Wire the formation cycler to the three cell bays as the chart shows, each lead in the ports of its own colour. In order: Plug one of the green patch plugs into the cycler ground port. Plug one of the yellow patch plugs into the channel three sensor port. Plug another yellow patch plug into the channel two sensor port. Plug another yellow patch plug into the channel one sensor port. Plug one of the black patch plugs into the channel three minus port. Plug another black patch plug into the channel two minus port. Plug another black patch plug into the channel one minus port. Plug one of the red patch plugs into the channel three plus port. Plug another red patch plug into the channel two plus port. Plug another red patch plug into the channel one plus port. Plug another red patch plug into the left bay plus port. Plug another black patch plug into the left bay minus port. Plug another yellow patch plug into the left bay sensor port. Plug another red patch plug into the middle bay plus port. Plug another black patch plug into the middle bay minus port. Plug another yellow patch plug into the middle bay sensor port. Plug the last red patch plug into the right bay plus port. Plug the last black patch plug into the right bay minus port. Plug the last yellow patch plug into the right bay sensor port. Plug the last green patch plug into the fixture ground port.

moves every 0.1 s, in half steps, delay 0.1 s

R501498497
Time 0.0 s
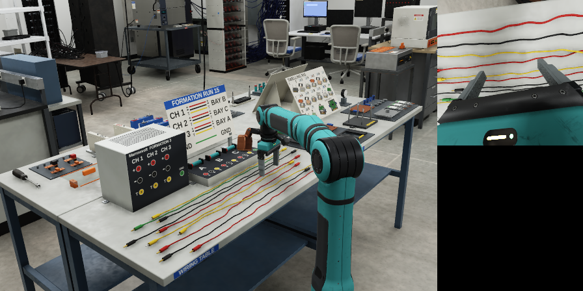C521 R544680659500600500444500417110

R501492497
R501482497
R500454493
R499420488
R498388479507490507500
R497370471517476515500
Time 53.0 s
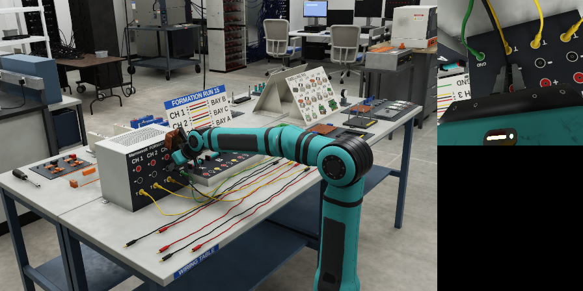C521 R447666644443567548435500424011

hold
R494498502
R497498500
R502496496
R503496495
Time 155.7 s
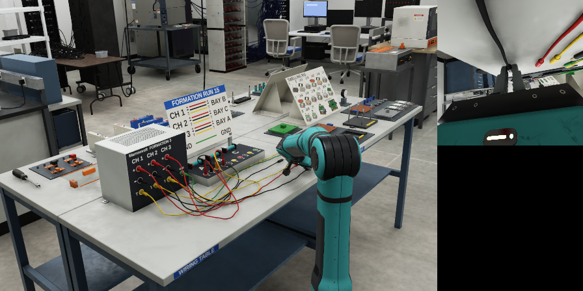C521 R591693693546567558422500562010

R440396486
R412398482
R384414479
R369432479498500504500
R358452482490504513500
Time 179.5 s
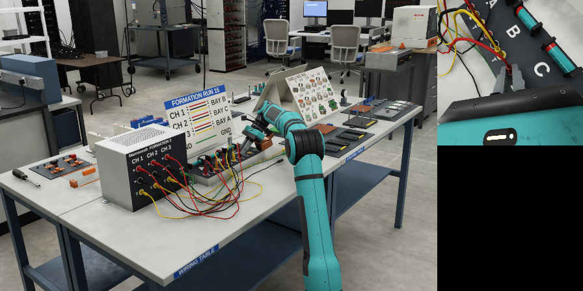C521 R517683715441575470456500590010

hold
hold
R502496496
hold
hold
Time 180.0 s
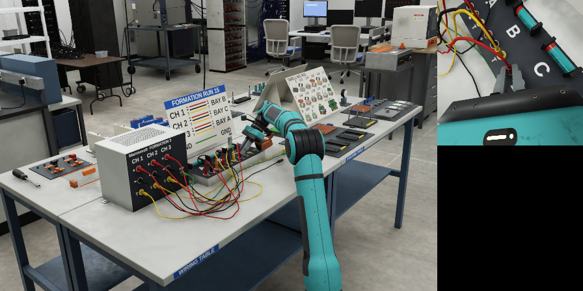C521 R517683715441575471456500590010

hold
R501496498500500500500
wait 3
R501496498500500500510
R501496498500500500509
hold
R500498496
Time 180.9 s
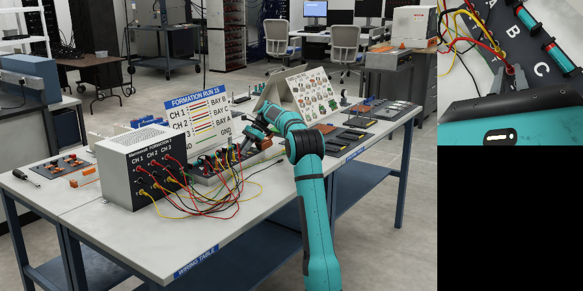C521 R517683715441575471456500590019

hold
R505490498
R513480502
R536460509503500499500
R563444513505498494500
R581438513518496477500
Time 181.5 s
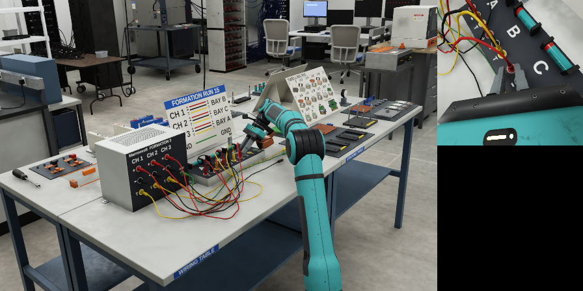C521 R519680716441575471456500590019

R580448506530492457500
R571462497540490442500
R566474494546488434500
R561486492546488432500
R558490492546488432500
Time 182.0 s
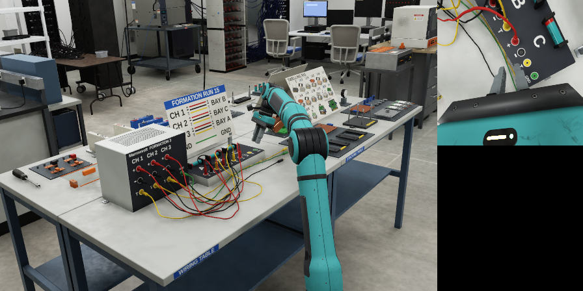C521 R536670718469594488450495586019

R554498489546488432500
R554504487547488431500
R547514484547488431500
R543520484548488431500
R537530485545488434500
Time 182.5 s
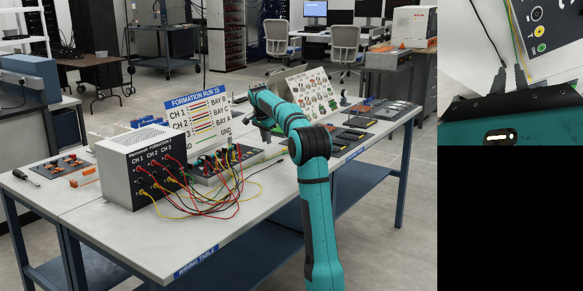C521 R549671716520595522440495579019

R532540485546488437500
R526554485535490451500
R519566487522492469500
R512560492511496485500
R504540496
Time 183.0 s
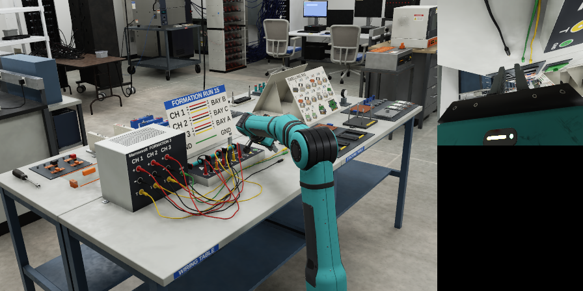C521 R556680713552570548433499574019

hold
R500502494
hold
hold
hold
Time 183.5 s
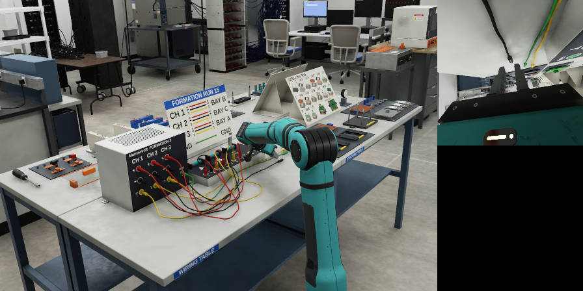C521 R557687713554567551432500573019

R507500504
R516502512
R526512525
R534520531500498500500
R532532527
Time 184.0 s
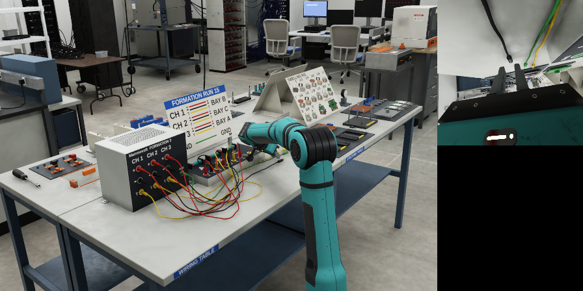C521 R560688716554567551432500573019

R525538518
R513530507
R506518503
R501506499
R500500497500500500480
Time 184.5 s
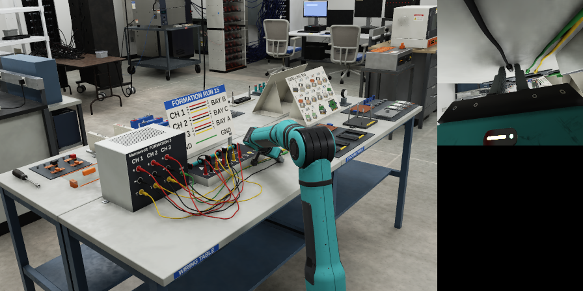C521 R564695720554567551431500572020

R500500497
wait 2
R499498499
R499490499
R497476497
R490442493
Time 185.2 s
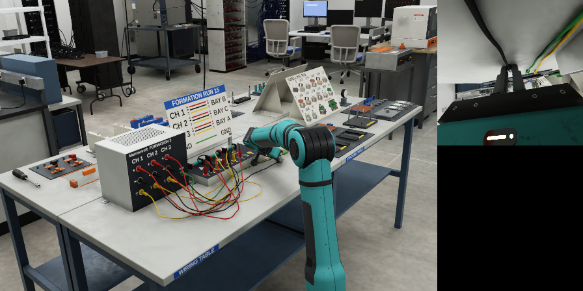C521 R564695720554567551431500572010

R476408488
R444388480
R415390474496502504500
R399412475485506522500
R402436481471508542500
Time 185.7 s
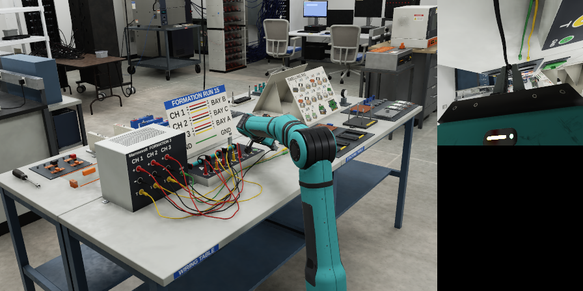C521 R555677717554567551431500573010

R416456490460510558500
R427466494455510565500
R438476499452512567500
R445482504454512568500
R453490509453512570500
